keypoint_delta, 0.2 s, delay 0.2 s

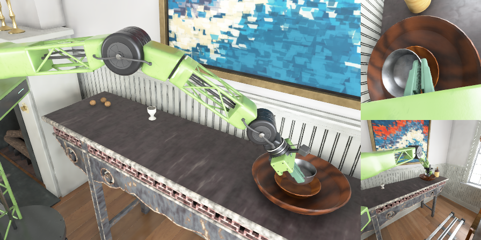R 394 614 694, 62 77 -15, -40 14 -90, 5. Base. Camera 688, 0 48 87, 100 1 0

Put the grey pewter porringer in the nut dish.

R500528499498501497502500506 B500500500
